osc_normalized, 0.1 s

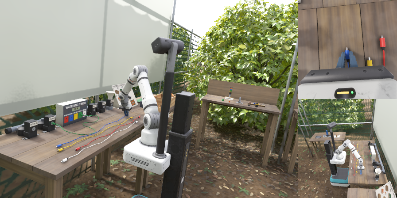R 513 -395 15, 2 -43 -90, -100 -7 1, 13. Base. Camera -535 1355 620, 42 -88 -21, -89 -45 11

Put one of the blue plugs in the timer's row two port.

[0.000, 0.034, 0.083, 0.000, 0.000, 0.000, 1.00, 0.000, 0.000, 0.000]
